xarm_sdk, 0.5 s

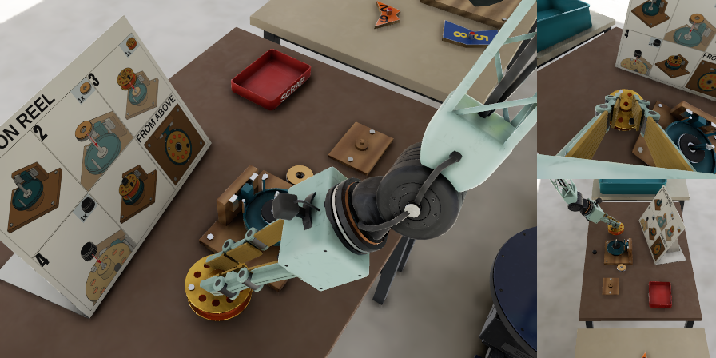R 787 -634 98, 31 -63 -71, -90 -44 1, 27. Camera 1066 -367 760, -54 -36 -76, -56 83 1
arm.set_servo_cartesian([787.0, -634.2, 97.8, 179.6, -44.7, -63.7])
arm.set_gripper_position(130)

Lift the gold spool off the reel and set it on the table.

arm.set_servo_cartesian([799.1, -633.5, 59.5, 180.3, -45.3, -63.6])
arm.set_gripper_position(3)
